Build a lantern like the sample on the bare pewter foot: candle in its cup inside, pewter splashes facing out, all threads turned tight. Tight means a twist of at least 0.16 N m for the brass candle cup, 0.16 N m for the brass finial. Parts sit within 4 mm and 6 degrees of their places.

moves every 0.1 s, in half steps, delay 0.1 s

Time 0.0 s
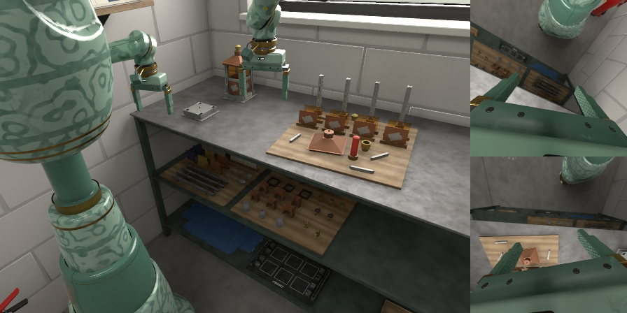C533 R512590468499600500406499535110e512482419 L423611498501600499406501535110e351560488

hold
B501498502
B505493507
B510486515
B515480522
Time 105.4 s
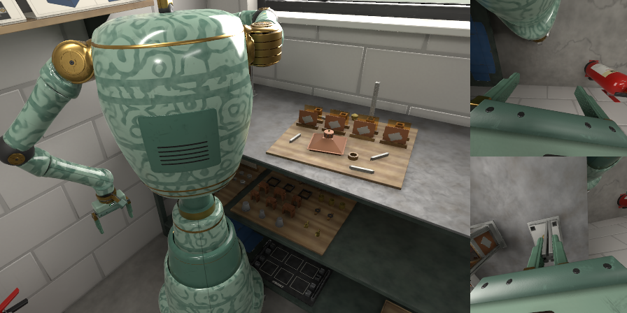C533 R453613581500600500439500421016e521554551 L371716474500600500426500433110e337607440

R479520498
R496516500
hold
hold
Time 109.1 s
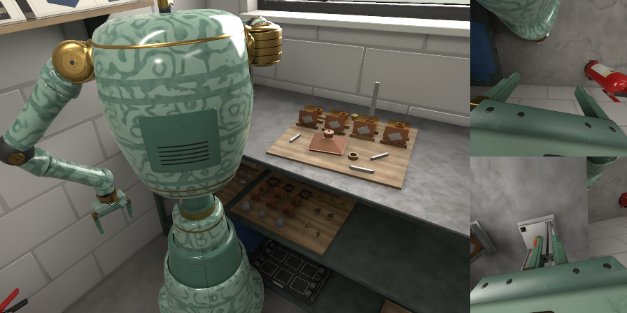C533 R449625580501600499439500421016e514560552 L371716474500600500426500433110e337607440

hold
R501500498500500500516
hold
hold
hold
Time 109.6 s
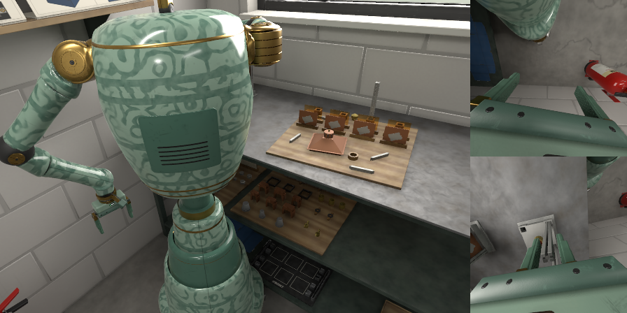C533 R449625580501600499439500421032e514560552 L371716474500600500426500433110e337607440

R500490500
R500472500
R501450498
R501430498
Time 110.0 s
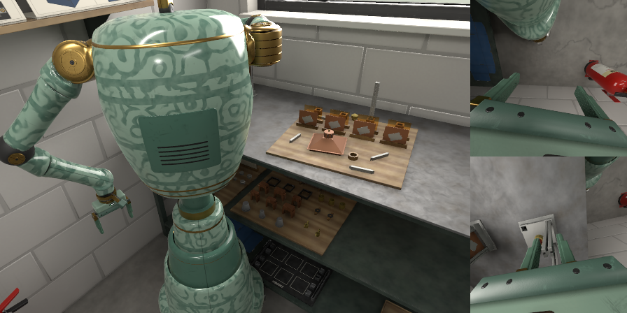C533 R449621580501600499439500421032e515559552 L371716474500600500426500433110e337607440

R519430495499498502500
R552448490
R582472485500498500500
R601488483
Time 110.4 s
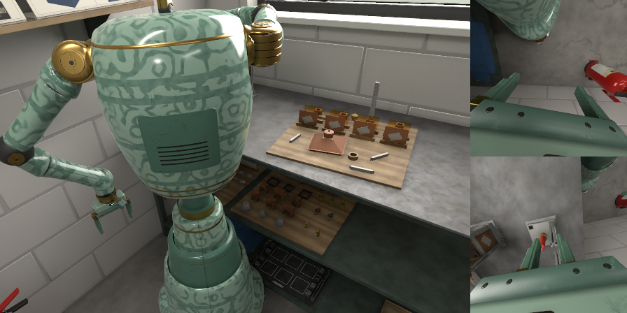C533 R456608578500600500439500420032e521551551 L371716474500600500426500433110e337607440

R605496478
R607498479498498499500
R607500479
R607500479498498499500
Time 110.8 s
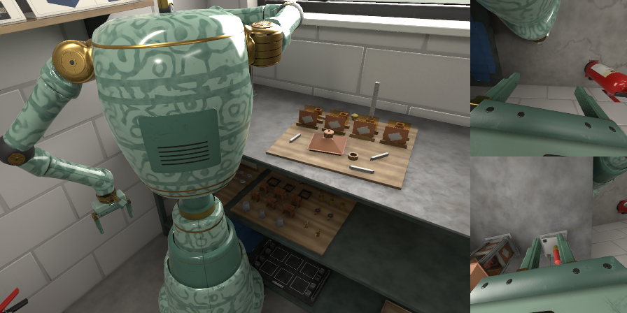C533 R478607574500600500440500420032e542549546 L371716474500600500426500433110e337607440

R607500479
R607500479498498499500
R607500479
R610500478501498498500
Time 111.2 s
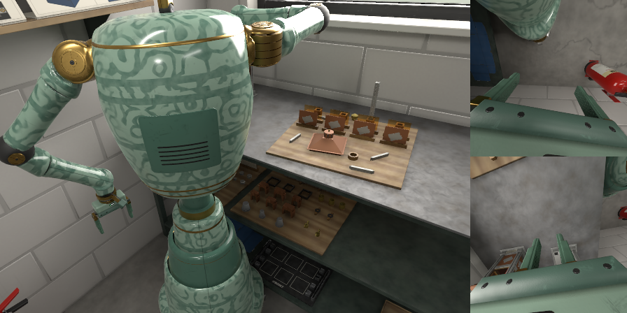C533 R501607569500600500442499419032e562550535 L371716474500600500426500433110e337607440

R608500477501498498500
R605500478498498499500
R607500479498498499500
R607500479
